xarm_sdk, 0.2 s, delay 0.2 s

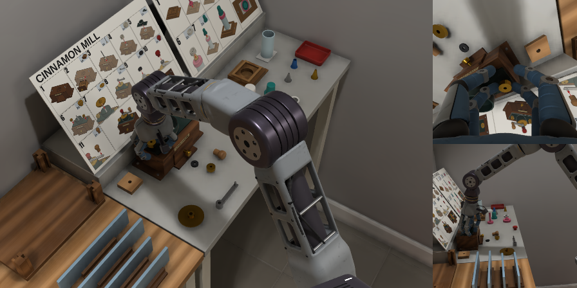R 910 -170 95, 18 -11 -98, 52 86 0, 30, tips 18 -23 147, 18 23 147, -18 19 147, -18 -19 146. Camera 252 534 1194, 36 -55 -75, -83 -55 1
arm.set_servo_cartesian([910.1, -170.1, 94.6, -179.9, 12.1, 148.9])
arm.set_gripper_position(204)
arm.move_thumb(18.1, -23.2, 146.6)
arm.move_index(18.4, 23.1, 146.7)
arm.move_middle(-18.4, 19.0, 146.6)
arm.move_ring(-18.4, -18.9, 146.5)

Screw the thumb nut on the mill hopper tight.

arm.set_servo_cartesian([910.9, -168.5, 95.0, -179.9, 12.1, 144.1])
arm.set_gripper_position(203)
arm.move_index(18.4, 23.1, 146.8)
arm.move_middle(-18.4, 0.9, 138.7)
arm.move_ring(-18.4, -0.8, 138.8)
